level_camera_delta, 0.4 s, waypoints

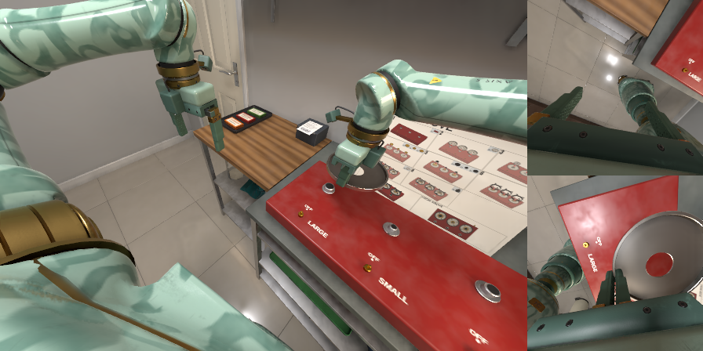R 198 319 298, 0 100 0, 73 0 69, 4. L -150 232 354, 0 100 0, 86 0 -52, 110. Base. Head 31 45. Camera 525, 0 71 70, 100 0 0

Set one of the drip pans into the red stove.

R501499499500500500496 L501499498500500500500 B498539512
